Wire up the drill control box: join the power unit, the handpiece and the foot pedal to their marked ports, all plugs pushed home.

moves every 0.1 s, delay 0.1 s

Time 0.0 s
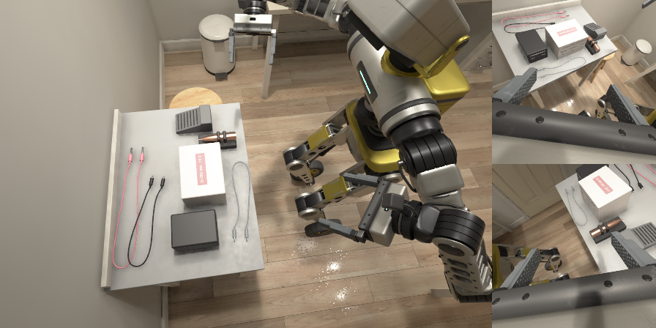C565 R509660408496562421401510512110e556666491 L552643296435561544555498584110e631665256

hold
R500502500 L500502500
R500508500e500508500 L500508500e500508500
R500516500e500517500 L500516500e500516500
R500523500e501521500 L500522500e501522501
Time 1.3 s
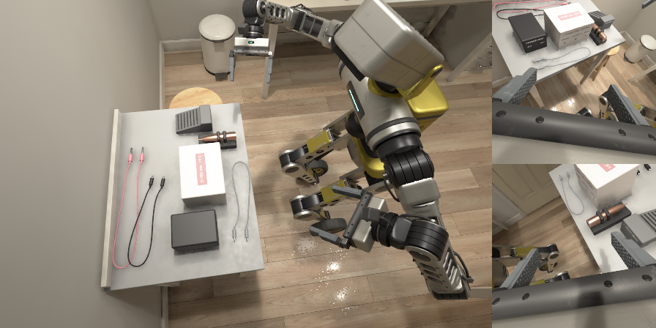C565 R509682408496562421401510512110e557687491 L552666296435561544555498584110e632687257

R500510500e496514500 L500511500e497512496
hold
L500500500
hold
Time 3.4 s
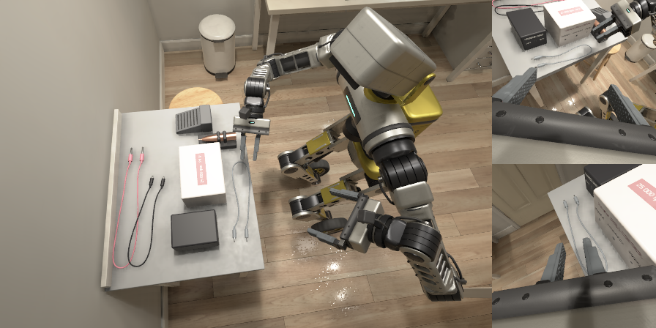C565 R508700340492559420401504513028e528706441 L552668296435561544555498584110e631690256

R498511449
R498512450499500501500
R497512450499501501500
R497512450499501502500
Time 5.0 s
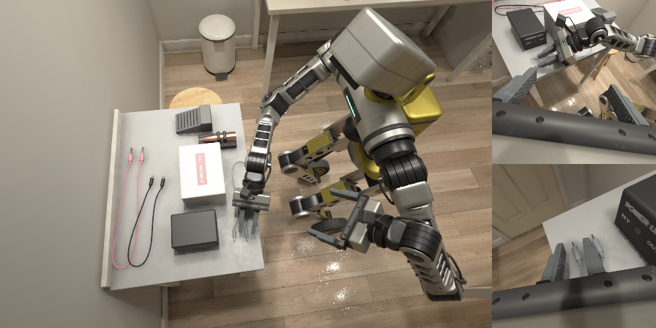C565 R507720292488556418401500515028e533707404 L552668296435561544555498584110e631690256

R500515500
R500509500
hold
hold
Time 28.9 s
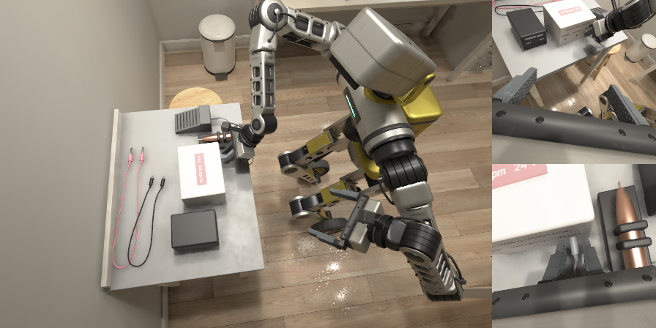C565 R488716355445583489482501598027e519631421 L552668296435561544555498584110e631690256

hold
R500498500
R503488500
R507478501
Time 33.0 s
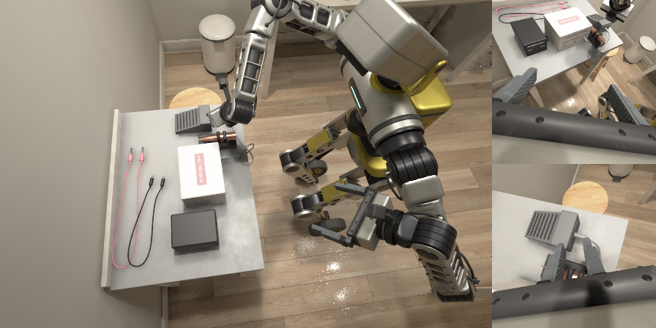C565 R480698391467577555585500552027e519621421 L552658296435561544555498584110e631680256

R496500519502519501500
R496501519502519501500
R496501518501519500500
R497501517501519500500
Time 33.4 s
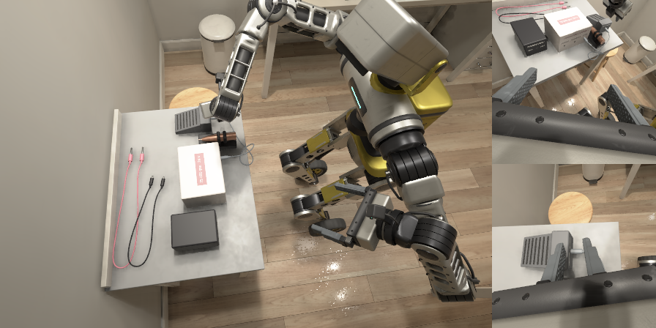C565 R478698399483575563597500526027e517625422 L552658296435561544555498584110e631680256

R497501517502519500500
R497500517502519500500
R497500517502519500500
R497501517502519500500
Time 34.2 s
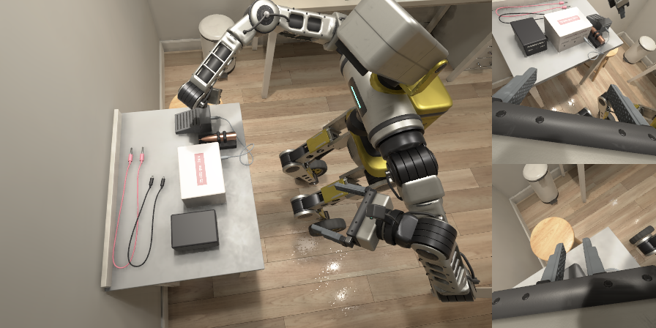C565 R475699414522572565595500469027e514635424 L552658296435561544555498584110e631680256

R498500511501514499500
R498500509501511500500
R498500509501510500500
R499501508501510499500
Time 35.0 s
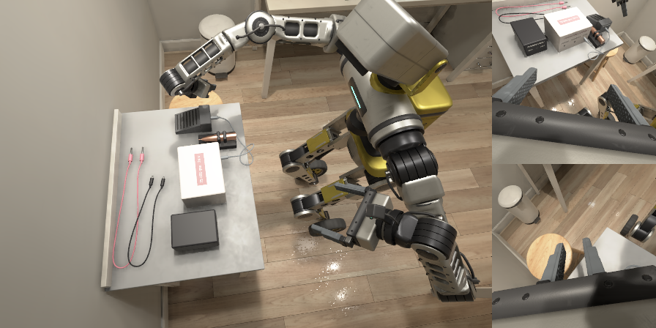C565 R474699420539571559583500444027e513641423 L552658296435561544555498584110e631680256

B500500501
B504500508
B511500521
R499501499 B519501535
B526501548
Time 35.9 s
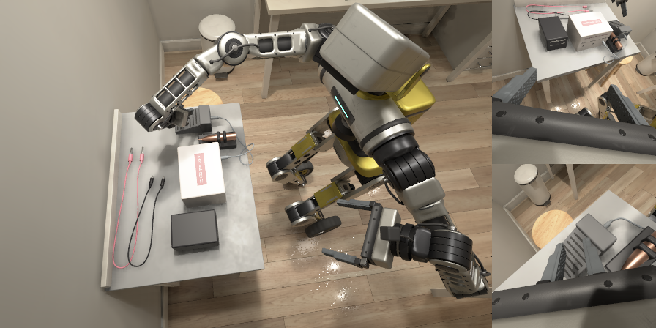C565 R451699384525571566593500464027e486642391 L555658281426561528534498594110e643680260

B536502568
B533502562
B528501554
B522501542
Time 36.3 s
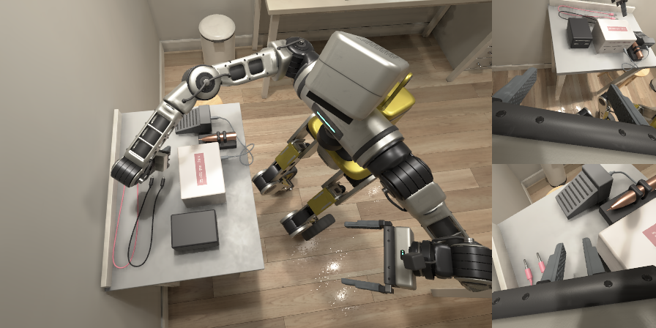C565 R438699347511571570599500484027e471642363 L561658268422561513515498599110e650680265

L500500501 B515501528
R500500501 B507500514
R500500502 L499500501
hold
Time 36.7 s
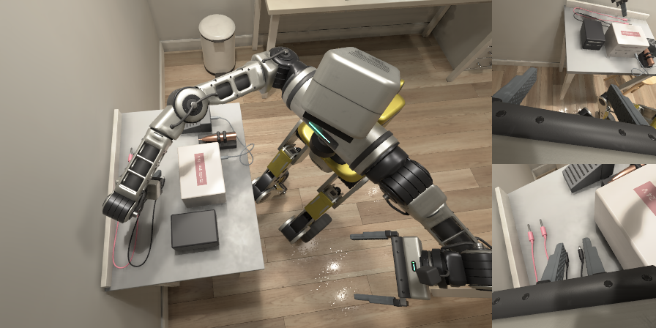C565 R435699334506571571600500491027e468641355 L564658263421561507507498600110e652680266

hold
hold
hold
R500512501
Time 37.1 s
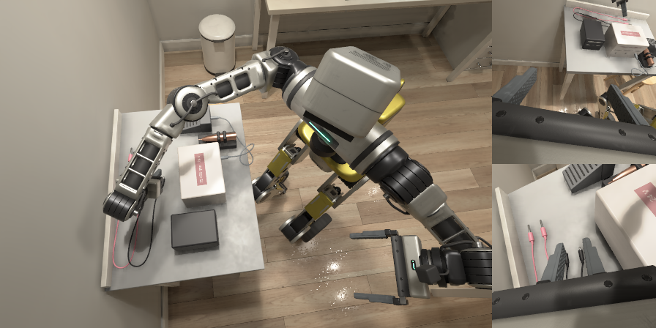C565 R435699335506571570600500491027e468641356 L563658264421561507507498600110e652680266

R500524501
R501532501
R501533500
R501527500
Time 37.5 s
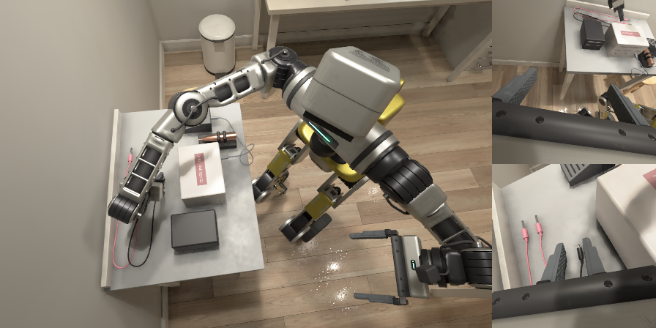C565 R435710335506571570600500491027e468649354 L563658264421561507507498600110e652680266

R500519501
R500510501
hold
hold
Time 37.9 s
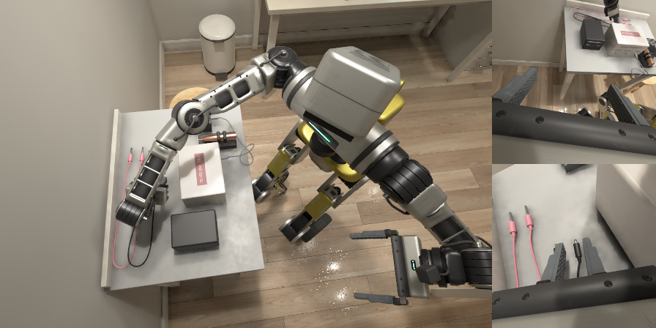C565 R436717335506571570600500491027e469652353 L563658264421561507507498600110e652680266

hold
R501509501500499500500
R501517501500498500500
R501518501
R500514500
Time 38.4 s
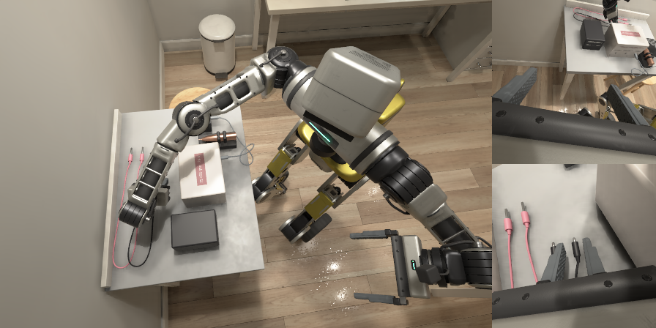C565 R436721336505571571600500493027e469656353 L563658264421561507507498600110e652680266

R500509500
hold
hold
R500500500500500500472
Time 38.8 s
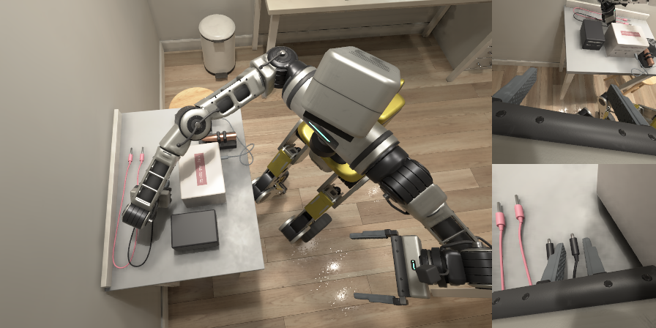C565 R436724336505571570600500493027e470657352 L563658264421561507507498600110e652680266

hold
hold
hold
hold
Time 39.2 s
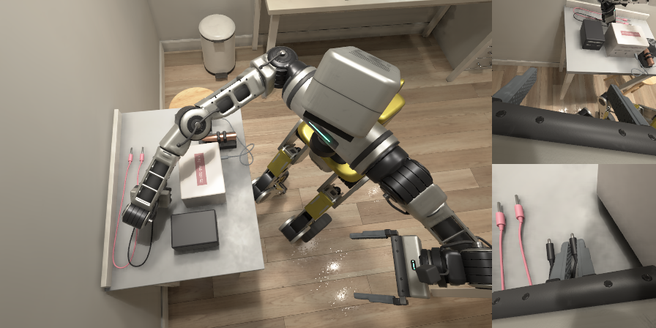C565 R436724336505571571600500493010e470657352 L563658264421561507507498600110e652680266

hold
R501485500
R501470500
R500458500
R500452500
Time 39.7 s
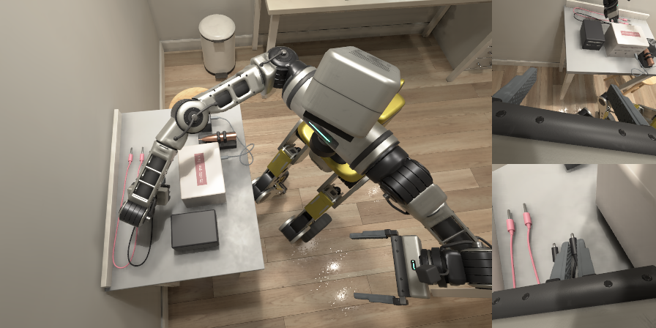C565 R436713336505571570600500493010e468649355 L563658264421561507507498600110e652680266

R500448500
R501448500501499499500
R503449499501497499500e506467504
R505451498500494500500e510461501
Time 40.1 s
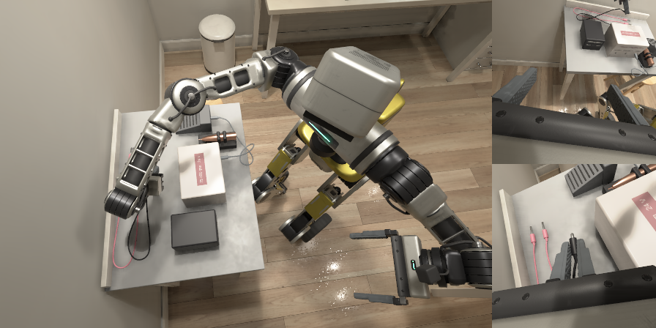C565 R436690335504571571600500495010e468634358 L563658264421561507507498600110e652680266

R508459496500489500500e512463502
R511470493500484500500
R512484492500482500500
R512493492500483500500
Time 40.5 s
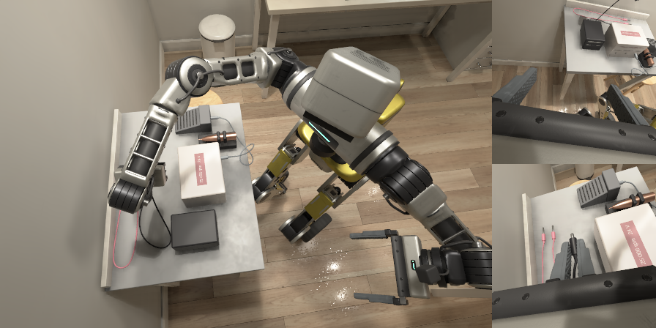C565 R441677333488571569599500517010e472620360 L563658264421561507507498600110e652680266

R512498492500483500500
R512500491500483500500
R513500491500483500500
R513500491500482500500
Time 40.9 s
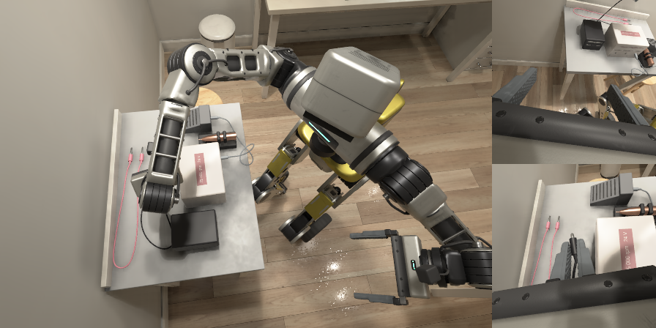C565 R446676329470571564591500542010e475615361 L563658264421561507507498600110e652680266

R513500491500482500500
R512500491500483499500
R512500491500484499500
R511500492500485500500
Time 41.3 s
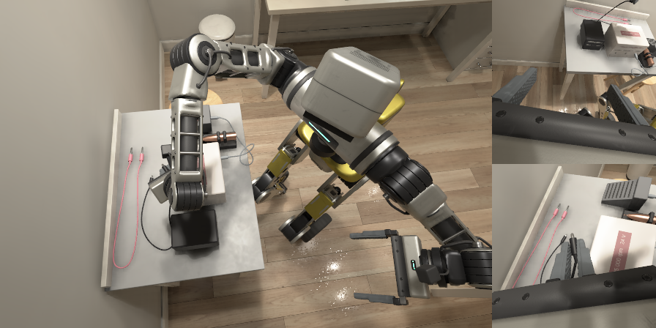C565 R452676325455571554576500564010e477611363 L563658264421561507507498600110e652680266

R509500494500488500500
R506500496500492500500
R503500498500496500500
R501500499
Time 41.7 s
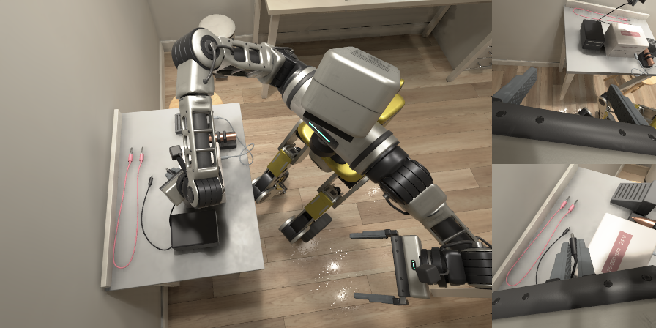C565 R455676324447571548567500574010e478609363 L563658264421561507507498600110e652680266

hold
hold
B499500500
B490500500
B475500500
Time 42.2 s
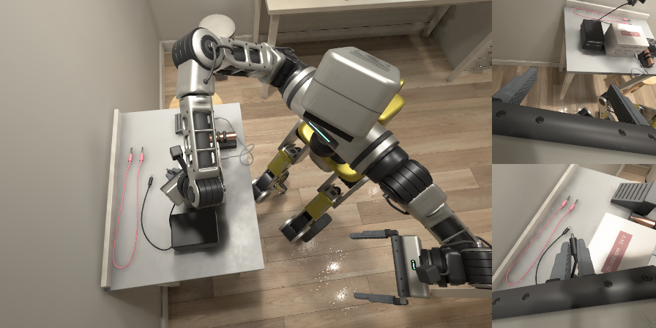C565 R456677324448571548567500574010e479609364 L564658264422562507507498600110e653680267

B460500500
B451500500
B449500500
B454500500
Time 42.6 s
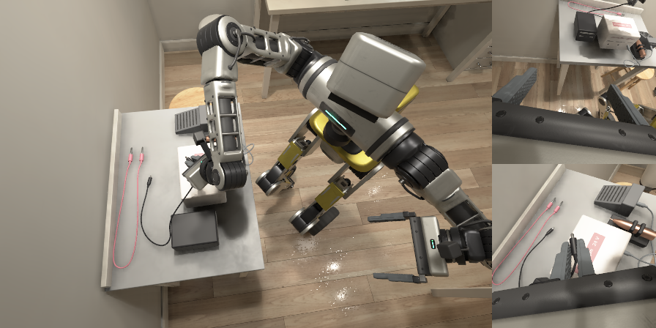C565 R471676337448571548567500574010e495609376 L580658277421561507507498600110e669680279

B466500500
B482500500
hold
hold
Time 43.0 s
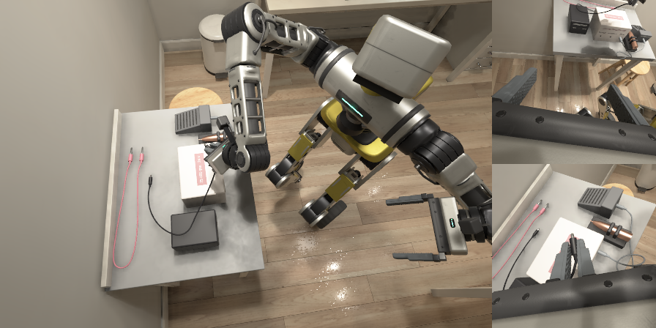C565 R479676343447571547567500574010e502609383 L588658283421561507507498600110e676680286

hold
hold
hold
R500500499500499500500
R503500497500495500500
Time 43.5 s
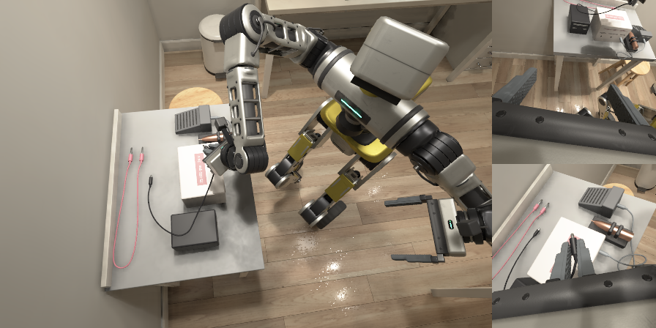C565 R479676342448571548567500574010e502609382 L587658283421561507507498600110e676680285

R507500495500491500500
R511500493500487500500
R513500491500484500500
R513500490500483500500
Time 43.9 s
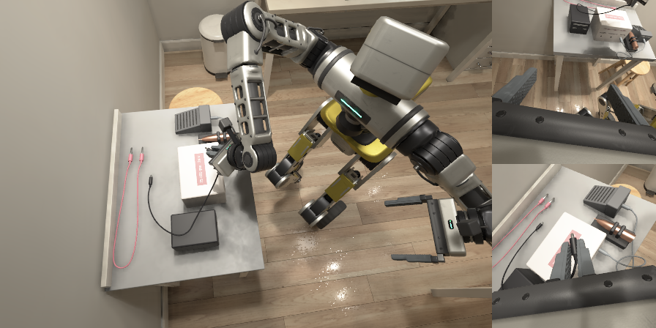C565 R482677340441570539555500584010e503607383 L587658283421561507507498600110e676680285

R513500490500483500500
R514500489500483499500
R514500489500483499500
R514500490500483500500
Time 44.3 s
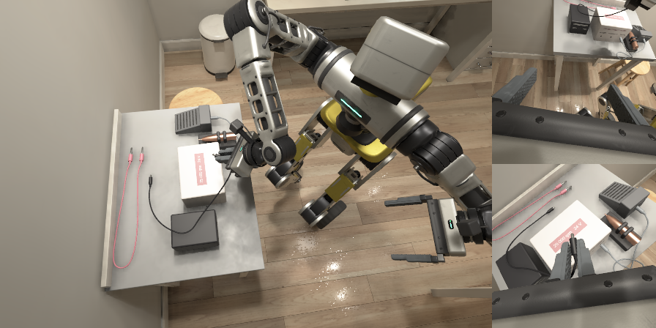C565 R488676336433571522531499595010e505604384 L587658283421561507507498600110e676680285

R514500490499482500500
R514502489500482500500
R514506489500483500500
R513517490500484500500
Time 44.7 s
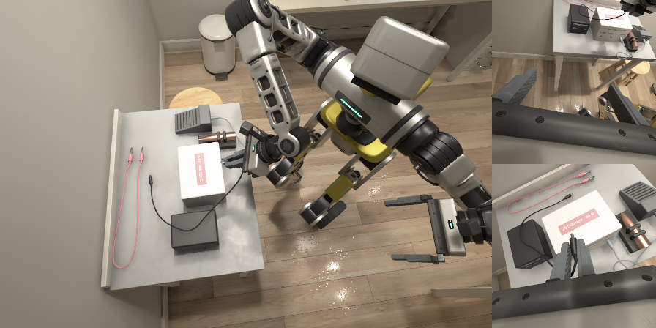C565 R495677331429571503504500600010e505603385 L587658283421561507507498600110e676680285

R512527491500485499500
R508535493500489499500e498512486
R504539496500494500500
R501541498500497500500
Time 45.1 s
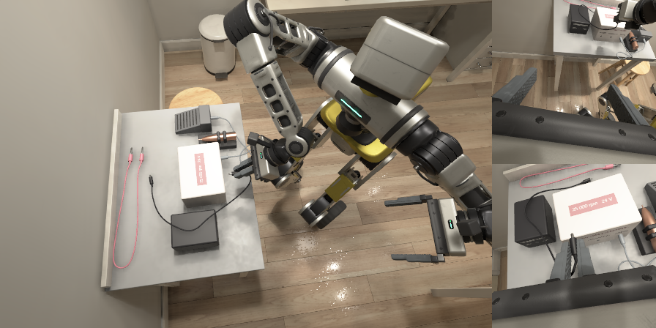C565 R499690328430571490485500599010e504609379 L587658283421561507507498600110e676680285

R499541499
R498541499499499500500
R498538499e488535487
R498531500e484535495
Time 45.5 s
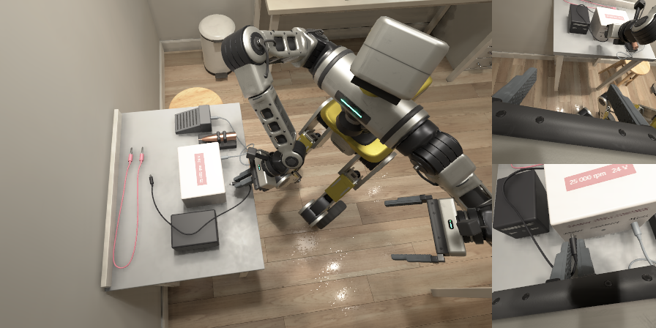C565 R499708327430571488483500599010e501621372 L587658283421561507507498600110e676680285

R498522500e487529499
R500511500e493516500
hold
hold
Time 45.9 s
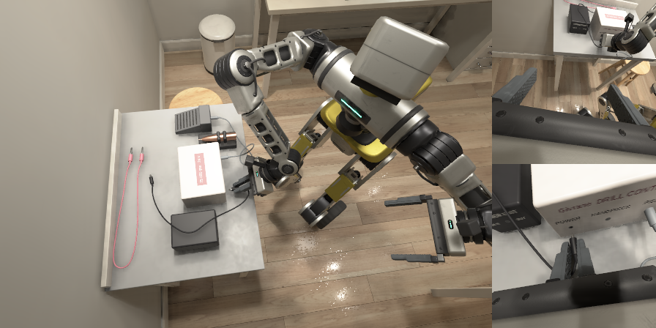C565 R498716327430571488483500599010e497629372 L587658283421561507507498600110e676680285

hold
R496500499e497503503
R492500499501501500500e493507506
R494500499e495504504
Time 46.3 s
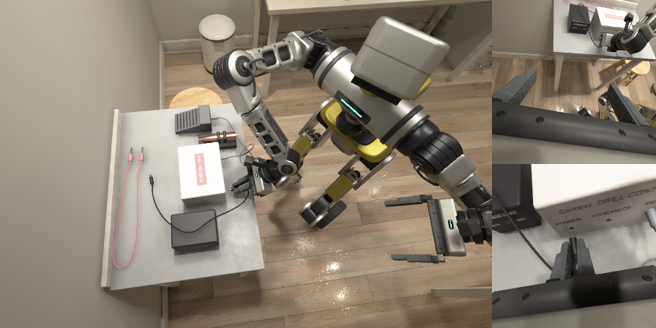C565 R497716327430571489484500599010e496631373 L587658283421561507507498600110e676680285

hold
R500500500
hold
hold
R498500500
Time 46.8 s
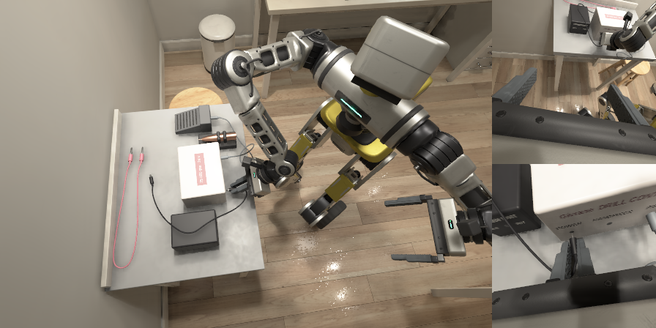C565 R496716327430571489484499599010e496631373 L587658283421561507507498600110e676680286

R497500500499500500500
R496500500
R496500500
R497500500
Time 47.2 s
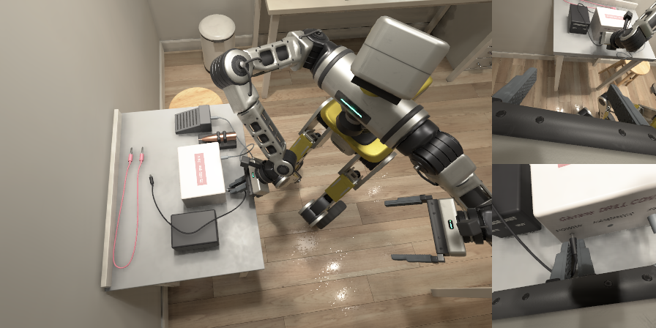C565 R495716326431571488483500599010e495631374 L587658283421561507507498600110e676680286

hold
hold
R493501499
R489502499e494507506
R490502499
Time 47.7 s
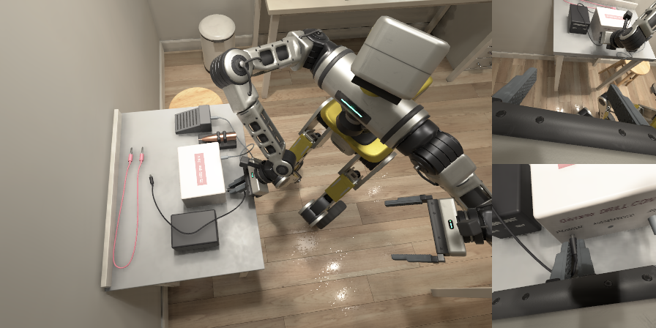C565 R494716326431571488484500599010e494632375 L587658283421561507507498600110e676680286

hold
hold
R497501500
R499500500500500500517
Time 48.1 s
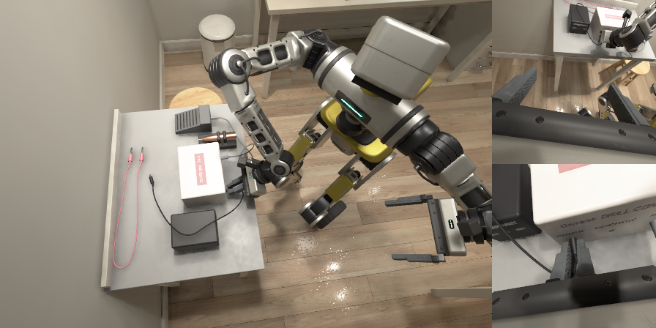C565 R493716326431571488484500599010e494632375 L587658283421561507507498600110e676680286

hold
hold
hold
R501498500
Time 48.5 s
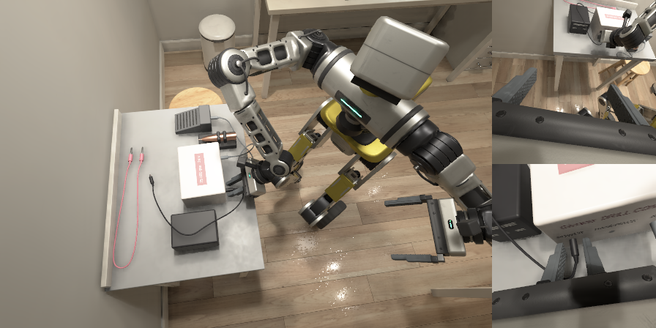C565 R493716326431571488484500599027e493632376 L587658283421561507507498600110e676680285

R504489501
R507478501
R507477501
R505482501
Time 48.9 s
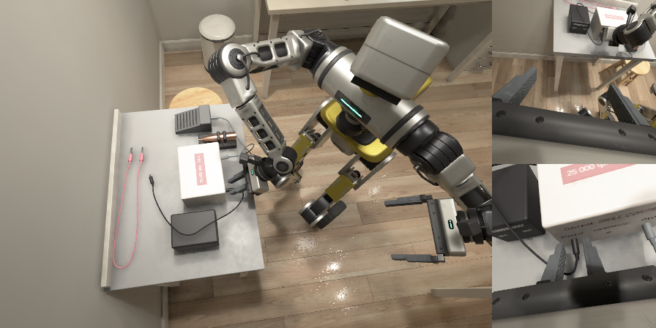C565 R495709327431571488483500599027e494628377 L587658283421561507507498600110e676680285

R503490501
R501496500
hold
hold
hold
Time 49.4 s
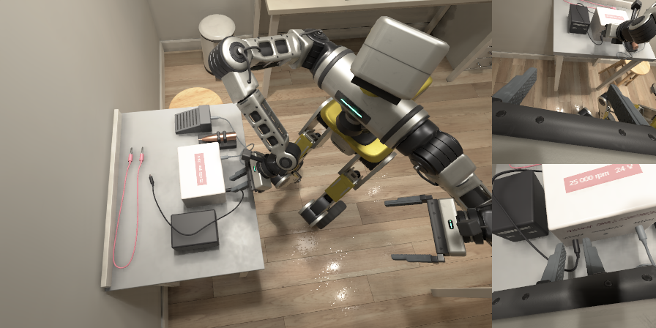C565 R496706327431571488484500599027e494626378 L587658283421561507507498600110e676680286

R500486500
R499471501500502500500
R492462504500506500500e503477515
R485461507500510500500
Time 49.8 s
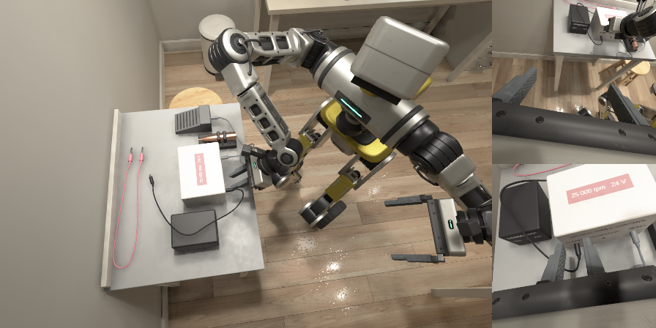C565 R494695328430571491488500599027e495620382 L587658283421561507507498600110e676680286

R479470509500514501500
R476483512500517501500
R475493512500518501500
R475497512500518501500
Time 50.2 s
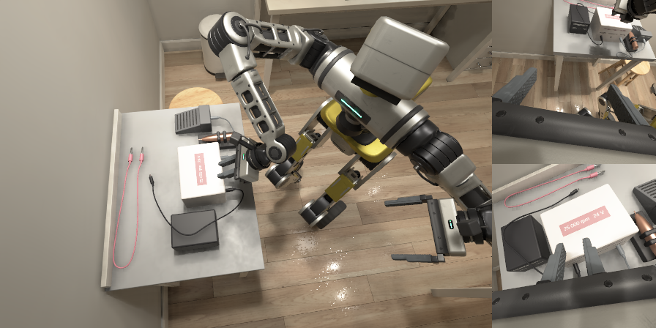C565 R484686332429570508511501599027e494617386 L587658283421561507507498600110e676680285

R476500513501517501500
R476500513501517501500
R477500511500517501500
R480500510500515501500
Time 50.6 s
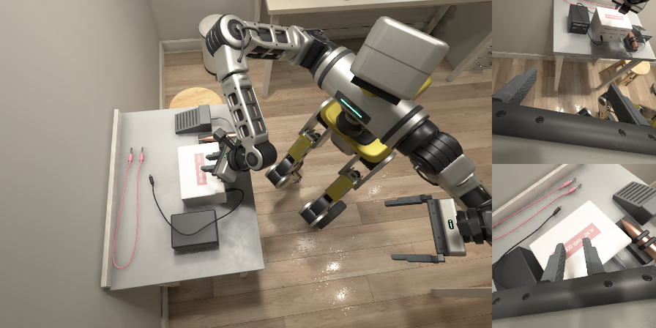C565 R474686337433570527537500593027e492620386 L587658283421561507507498600110e676680285

R484500508500512501500
R489500506500508500500
R495500503500504500500
hold
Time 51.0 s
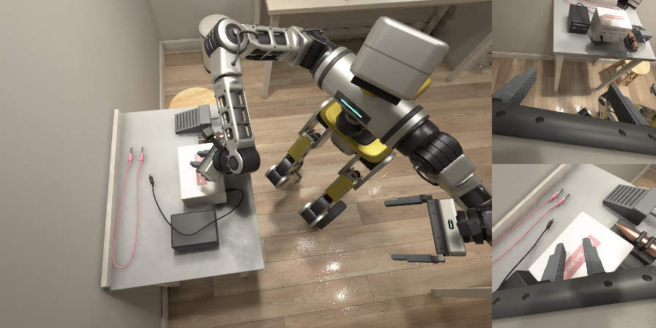C565 R469686340437569535549500587027e492621386 L587658283421561507507498600110e676680285

hold
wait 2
R500500499
R499500499
hold
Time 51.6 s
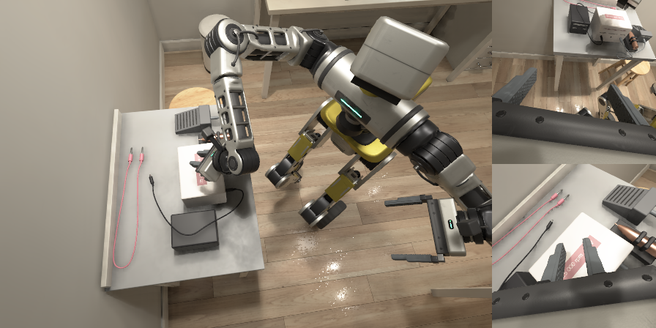C565 R469686339437569535549500587027e492622386 L587658283421561507507498600110e676680285

hold
hold
B505500500
B517500500
B533500500
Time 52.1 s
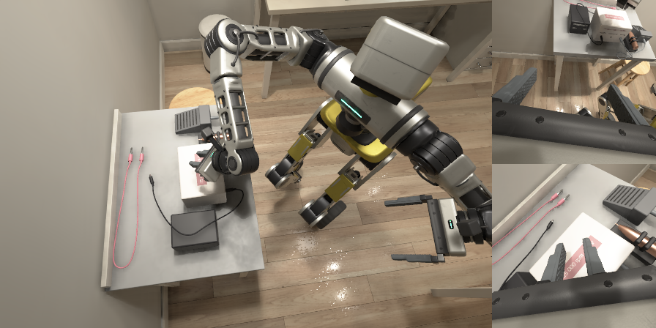C565 R468686339437569535549501587027e489622384 L586658282421561507507498600110e674680284

B544500500
R499501499 B546500500
B538500501
B523500501
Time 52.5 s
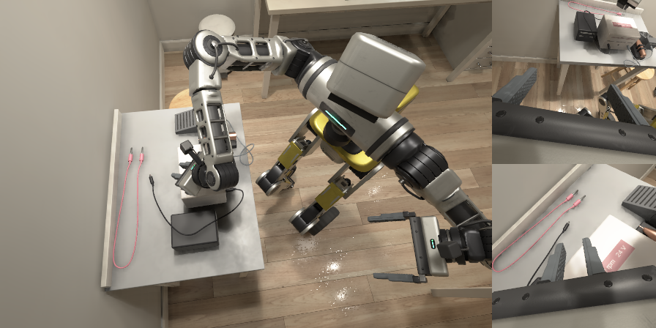C565 R453686327437569535549500587027e475622373 L572658270421561507507498600110e659680272

hold
hold
hold
hold
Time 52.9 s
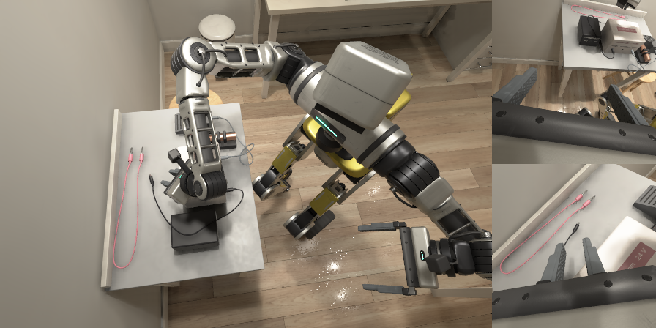C565 R451686325437569535549500587027e474622371 L569658268421561507507498600110e658680271

hold
hold
R494500504500505500500
R487500507500510500500
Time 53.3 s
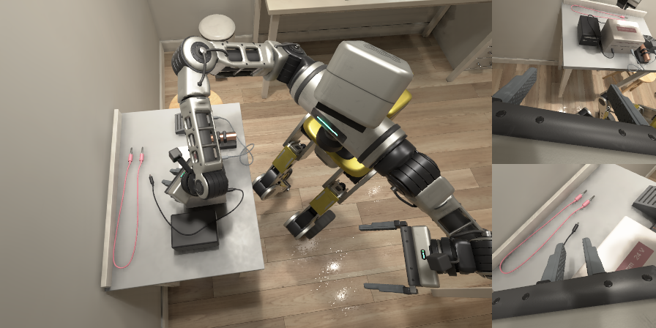C565 R450686325438569537551500586027e474622371 L569658268421561507507498600110e658680271

R481500510501514500500
R478500512501517501500
R477500512501518501500
R478500512500518501500
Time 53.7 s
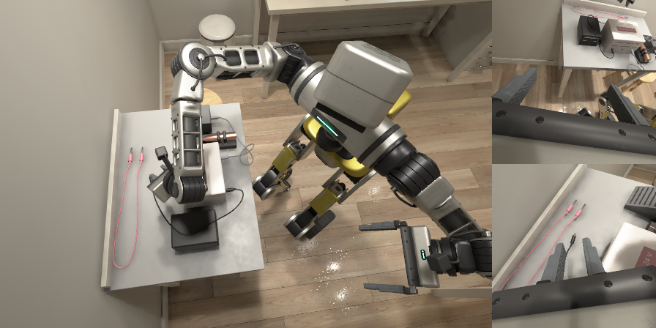C565 R440686330448568552571500571027e473626370 L569658268421561507507498600110e658680271

R478502512500518501500
R478506511501517500500
R479515511501516500500
R480525510501515501500
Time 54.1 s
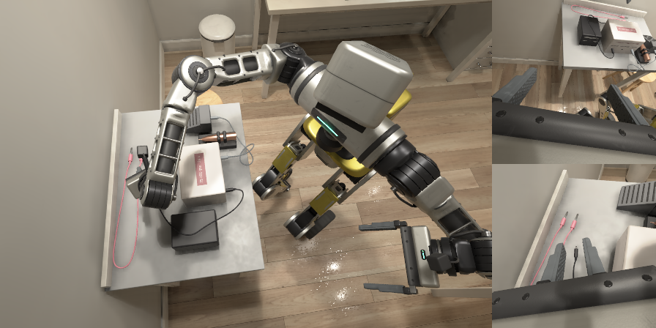C565 R431689335464568564587500550027e472633366 L569658268421561507507498600110e658680271

R485534507501511501500
R491540504500507501500
R496541502500504501500
R498540502
